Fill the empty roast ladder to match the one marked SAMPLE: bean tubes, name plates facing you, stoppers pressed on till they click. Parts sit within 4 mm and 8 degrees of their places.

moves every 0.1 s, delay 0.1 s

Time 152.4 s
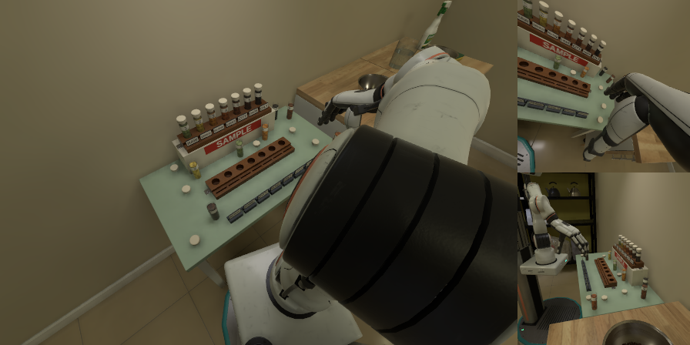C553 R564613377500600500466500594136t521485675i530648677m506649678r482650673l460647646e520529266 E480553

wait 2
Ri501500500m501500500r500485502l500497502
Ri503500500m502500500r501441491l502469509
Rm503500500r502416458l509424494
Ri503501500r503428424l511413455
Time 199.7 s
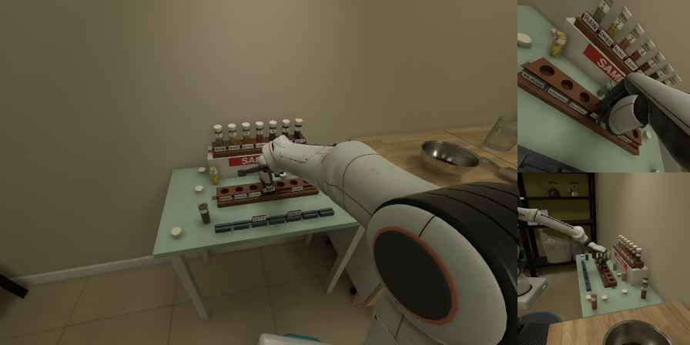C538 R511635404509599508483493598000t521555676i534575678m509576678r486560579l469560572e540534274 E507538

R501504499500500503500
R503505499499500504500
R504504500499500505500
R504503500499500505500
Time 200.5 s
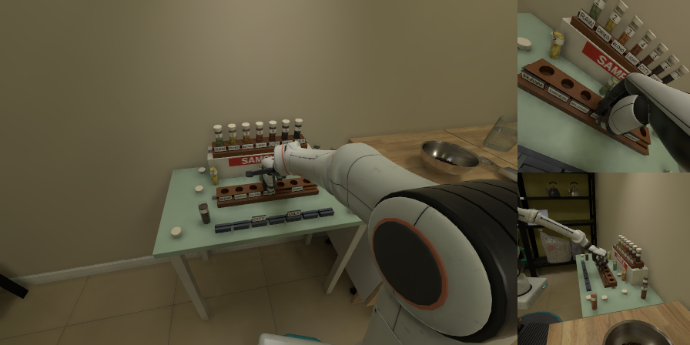C538 R512638405500600507484493599000t521555676i534574678m509576678r486560579l469560572e541535276 E507538

hold
hold
hold
hold
hold
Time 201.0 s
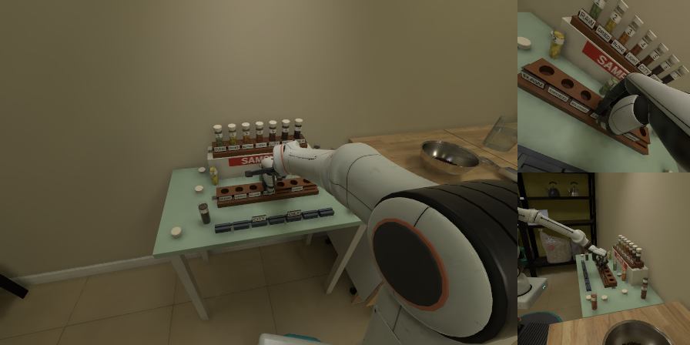C538 R512638404500600507484493598000t521555676i534574678m509576678r486560579l469560572e541535275 E507538

Rt502510497i499495498m500496498
Rt500501500i500499500m500499500
Rt500499500i500501500m500501500
Rt500499500i500502500m500502500
Rt500499500i500503500m500502500
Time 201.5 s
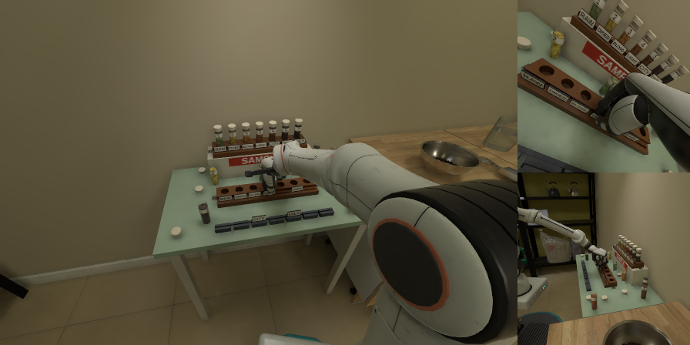C538 R512638404500600507484493598002t520553677i534575678m509577678r486560579l469560572e541535275 E507538

Rt500498500i500504500m500503500
Rt501494500i501511501m500507500r500498503l500499502
Rt501493500i501513501r500498509l501497507
Rt501496500i500514501l501498505
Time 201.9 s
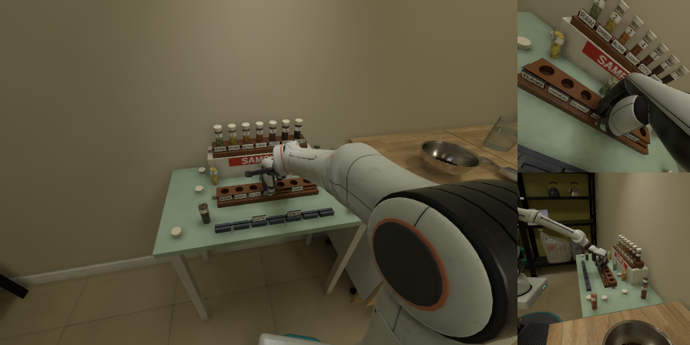C538 R512638404501600507484493598010t521549677i534579677m509582678r486559581l469559573e541535275 E507538

Rt501500500i500509500r500499505l501497508
R501494499t500502500i499505500r500500503l501498506
R501483499i500502500r500500503
R500474495500500501500i500496500r500500503
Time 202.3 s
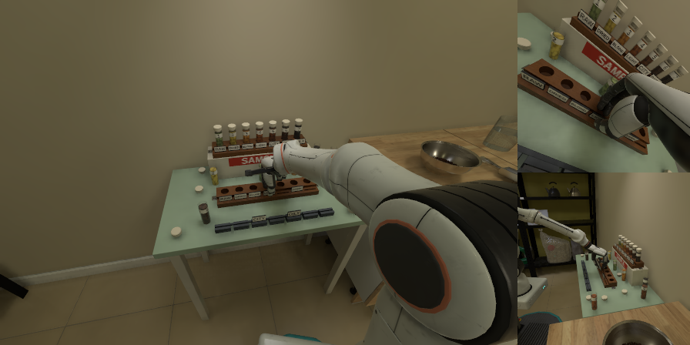C538 R512635404500600507484493598019t521548677i533591678m509585678r486558590l470555583e541534274 E507538

R498474483i500494500r500500503l500500502
R495483469500499500500r500500503
R490495457500498500500i500497500
R486505451
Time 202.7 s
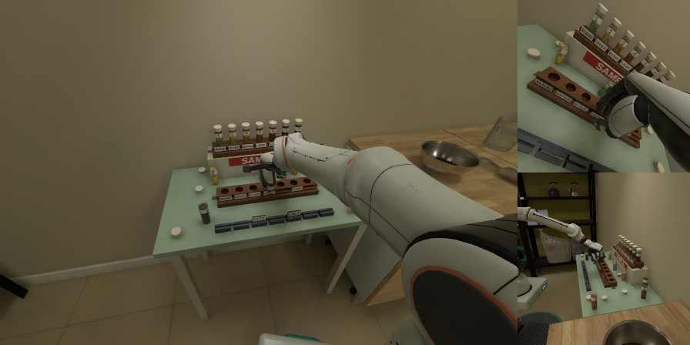C538 R509628392500600508483493598016t521548677i533585678m509585678r486558593l470555585e544533261 E507538

R484510450499499500500
R484511456499498500500
R487509466
R491506478
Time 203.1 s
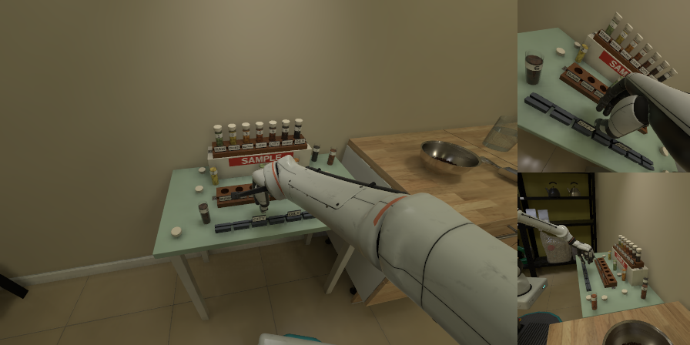C538 R503632374500600508481492598016t521548677i534585678m509585678r486558593l470555585e548533247 E507538

R495503490
hold
hold
hold
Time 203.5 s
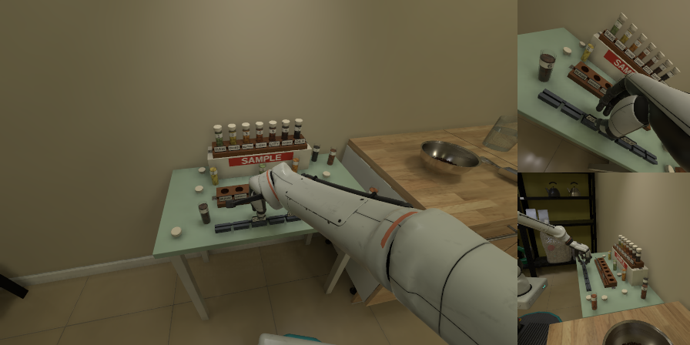C538 R502633371500600507481493598016t521548677i534585678m509585678r486558593l470555585e549533246 E507538

R500509499t500505500i500496500m500495500
R500517499500500501500
R501515499t500505500i500495500m500495500
R501507500t500505500i500495500m500495500
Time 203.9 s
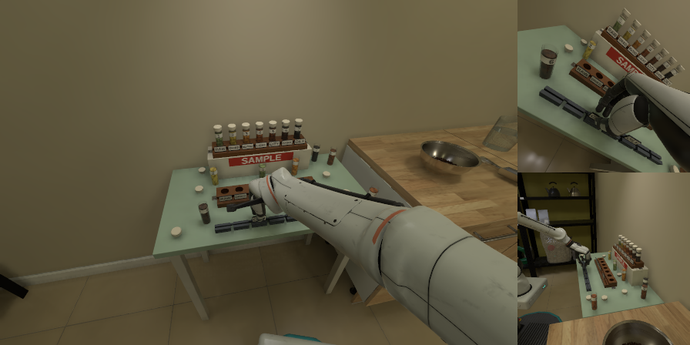C538 R501638371499600507481493598007t521553677i534581678m509580678r486558593l470555585e548533248 E507538

R501502500t500505500i500495500m500495500
Rt500505500i500495500m500495500
Rt500501499i500499500m500499499
Rt501509497i499497499m499496498r500500499l500500498
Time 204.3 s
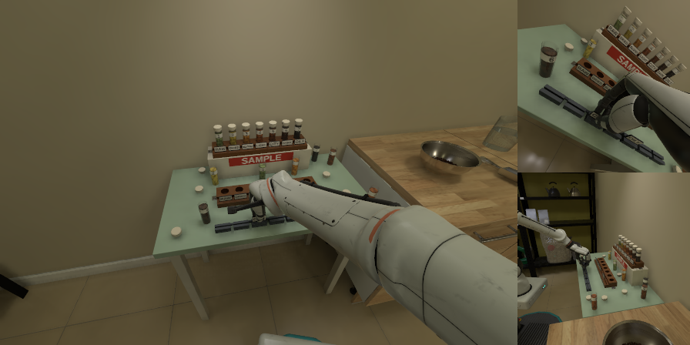C538 R501638371499600507481493598001t521555678i534577679m509577679r486558593l470555585e548533248 E507538

Rt501516494i498494497m499493496r500500496l501500496
R501498499t502521492i498491496m499490495l501501496
R501489500r499500496l501501496
R503478502r499500496l501501496
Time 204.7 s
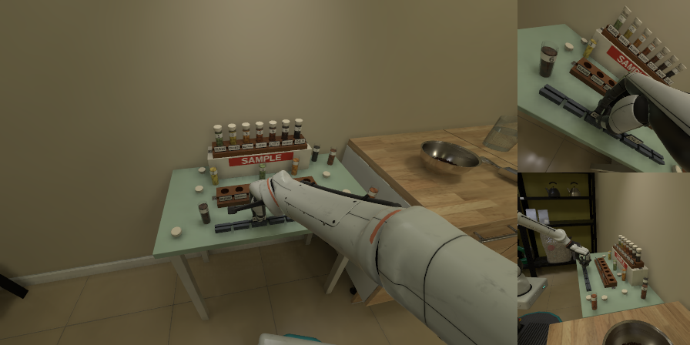C538 R502637371499600507481493598000t521557676i534577678m509576678r486558589l470556581e548533247 E507538

R513472508500500499500t502519493r500500496
R524473515500500498500r500501496l501501497
R533482524500500497500r500501496l500501497
R537492532501500496500
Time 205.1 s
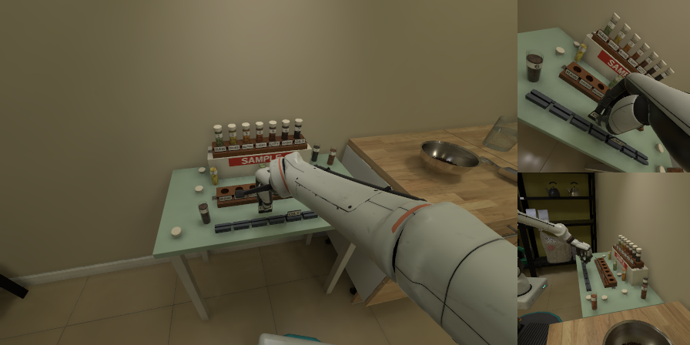C538 R511626378501600507481493598000t521557676i534577678m509576678r486558585l470557576e547533247 E507538

R533500539501500496500r500501496l500501497
R527503545501500496500
R520505546501500496500
R515506544502501496500i498491497r499502498l500501499
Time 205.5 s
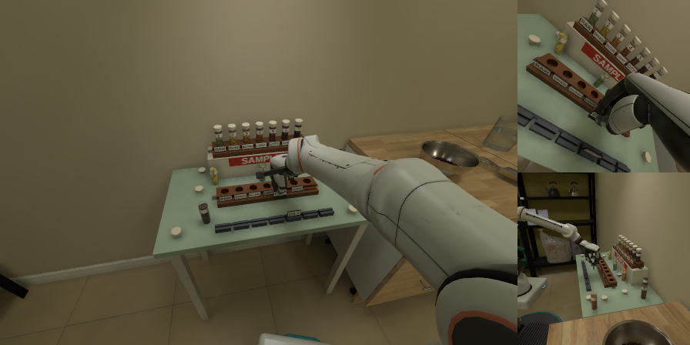C538 R523627396506600507480494598000t521557676i534577678m509576678r486559581l470558573e544533263 E507538

R509508533
R504509520
R502505508
R501501502
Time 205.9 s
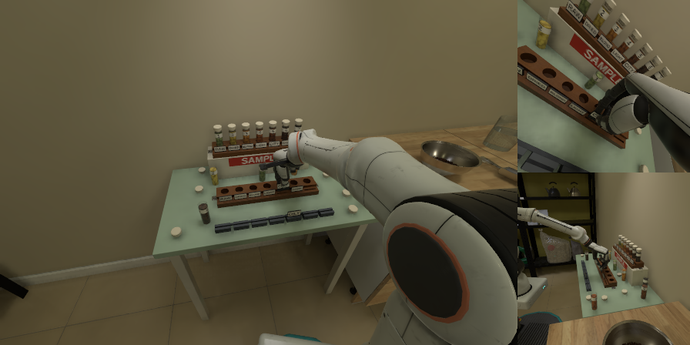C538 R526631407509599508480494598000t521557676i534576678m509576678r486560580l469559573e543534273 E507538

hold
hold
hold
R500501499502498500500
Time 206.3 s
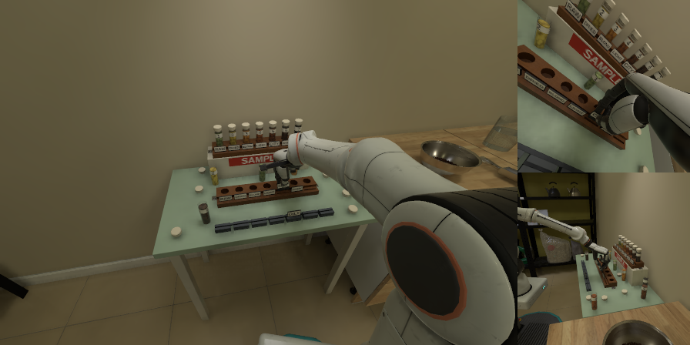C538 R526631407509599509481493598000t521557676i534576678m509576678r486560580l469559573e543534273 E507538

R501502499503497500500
R502503498
R501503499
R500503500
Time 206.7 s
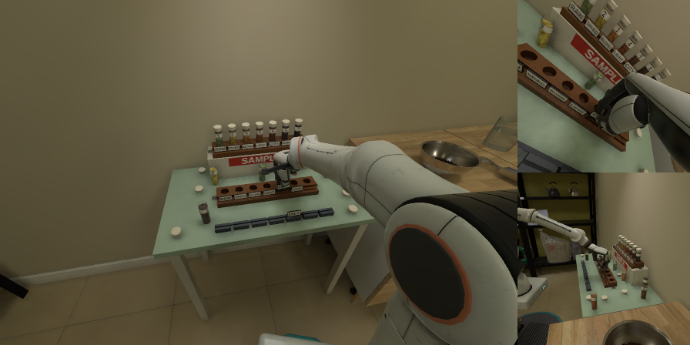C538 R526632407509599512478491597000t521557676i534576678m509576678r486560580l469559573e543534273 E507538

R500504499
R501504499
R501504499
R500504499500500501500
